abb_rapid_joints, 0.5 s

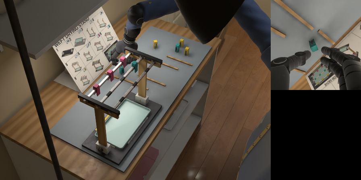R joints 112 44 -118 95 -69 -2 111, 897 -359 88, 29 -9 -95, 84 50 21, 25, tips 0 -24 176, 15 23 178, -15 24 178. Torso joints 627. Base. Camera 248 908 1318, 29 -64 -71, -91 -41 0
MoveAbsJ [111.7,43.6,-117.9,95.1,-69.2,-2.2,111.1], vmax, fine, tool0;
g_MoveTo 25.4;
Set_thumb [0.0,-24.5,176.4];
Set_index [15.2,23.3,178.0];
Set_middle [-15.2,23.6,178.4];
Set_torso [627.0];
Set_base [0.0,0.0,0.0];

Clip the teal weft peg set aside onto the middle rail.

MoveAbsJ [109.8,43.7,-118.0,95.4,-68.3,-4.1,112.1], vmax, fine, tool0;
g_MoveTo 25.2;
Set_thumb [0.0,-24.4,176.4];
Set_index [15.2,23.9,177.6];
Set_middle [-15.2,23.5,178.5];
